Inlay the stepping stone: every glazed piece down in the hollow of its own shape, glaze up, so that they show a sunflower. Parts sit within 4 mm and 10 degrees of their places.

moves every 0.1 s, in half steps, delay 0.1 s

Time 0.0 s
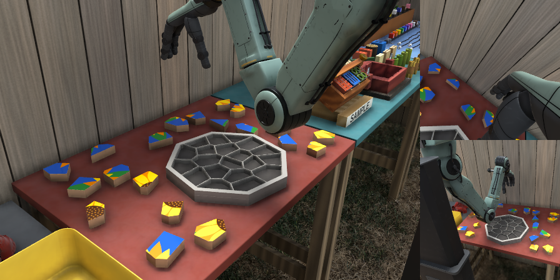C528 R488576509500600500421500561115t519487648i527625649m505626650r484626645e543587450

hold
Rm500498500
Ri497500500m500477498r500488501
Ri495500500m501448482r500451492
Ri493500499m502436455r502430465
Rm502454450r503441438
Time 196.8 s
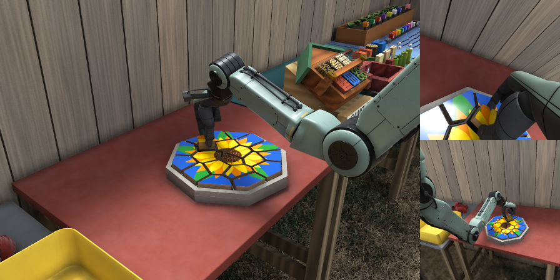C528 R501632504500600500471500596023t519526649i520582650m508554576r486551568e573592417

R501512498
R501506498
hold
hold
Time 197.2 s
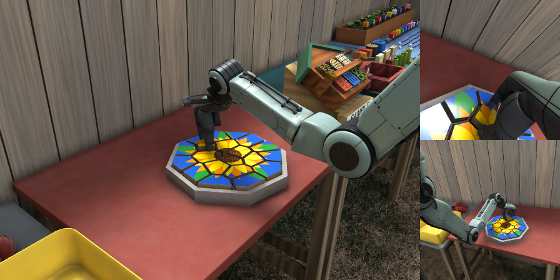C528 R501636504501600500471500596023t519526649i520582650m508554576r486551568e573593416

R500500500t502515497i502487497
Rt500505499i500496499
R500502500t500499500i500501500
hold
Rt500499500i500501500
R500500500
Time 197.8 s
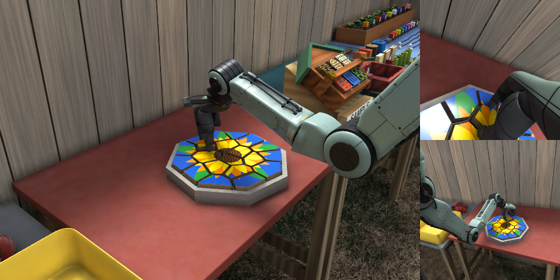C528 R501636504500600500471500596026t519524649i520584650m508554576r486551568e573593416

R503496499498498499500t500497500i500503500
R507488497500496500500t500494500i500508500m500499504r500499503
R516468489500492500500t500492500i499511500m500498508r500498507
R526452478500490500500t500492500i499510500m500498509r500497508
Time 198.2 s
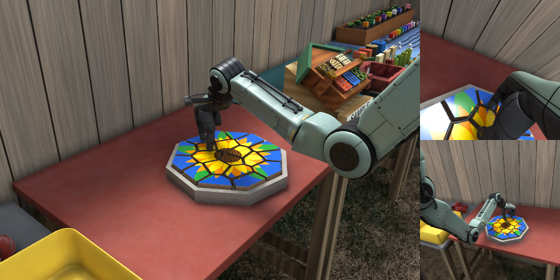C528 R501634504501600500470500595030t519521649i520587650m508554576r486551568e574593416

R534442472500490500500t500496500m500499508r500498507
R541438469500490500500m500500506r500499505
R544436469498492499500
R541436469498492499500r500500502
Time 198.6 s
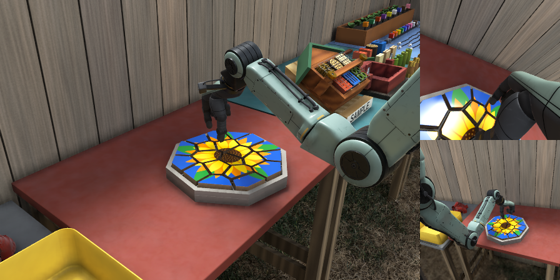C528 R508622498500600501463499593041t519515649i519597650m508552587r486548578e579596412

R541436469498492499500
R542436468498492499500
R542436468498492499500
R544436469498492499500
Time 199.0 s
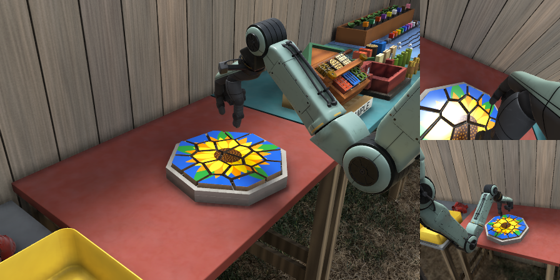C528 R518608491500600501457499590041t519515649i519597650m508552589r486548579e582598411

R541436469498492499500
R541438469498494499500
R540440471498494499500
R535448475497494498500
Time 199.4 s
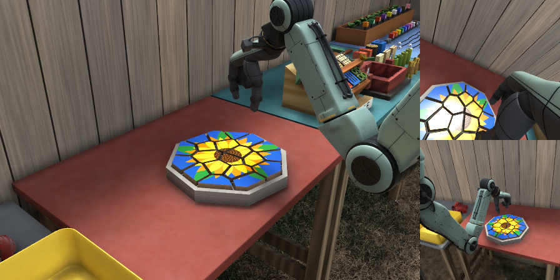C528 R527594484500600501452499588041t519515649i519597650m508552589r486548580e584598412

R522464483497494498500
R510482492
R504492498
hold
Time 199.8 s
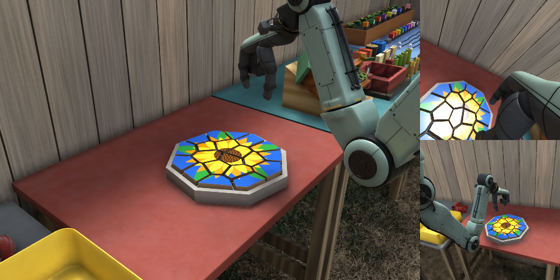C528 R532586480500600500449500586041t519515649i519597650m508552589r486548580e583597414

hold
hold
hold
hold
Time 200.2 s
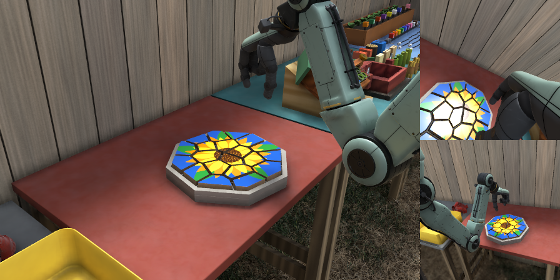C528 R532585480500600500449500586041t519515649i519597650m508552589r486548580e583596415

hold
hold
hold
hold
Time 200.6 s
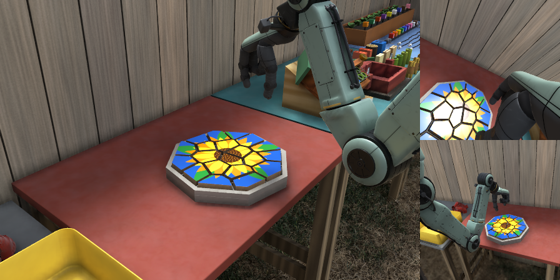C528 R532585480500600500449500586041t519515649i519597650m508552589r486548580e583596415

hold
hold
hold
hold
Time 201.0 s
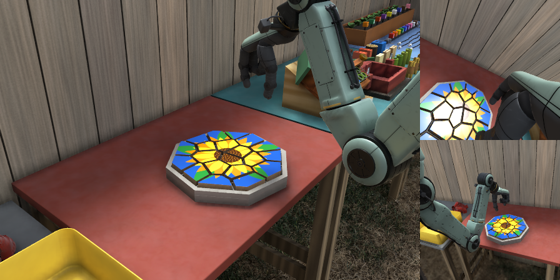C528 R532585480500600500449500586041t519515649i519597650m508552589r486548580e583596415

done
